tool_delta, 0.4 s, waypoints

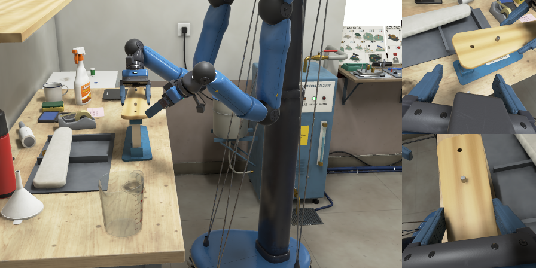R -238 557 1726, 7 76 -64, -99 0 -11, 83. L -144 529 1564, -71 64 30, 39 0 92, 94. Base. Camera 726, 0 37 93, 100 -1 0

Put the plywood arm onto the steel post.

R499500501500500500490 L500500500 B500500500
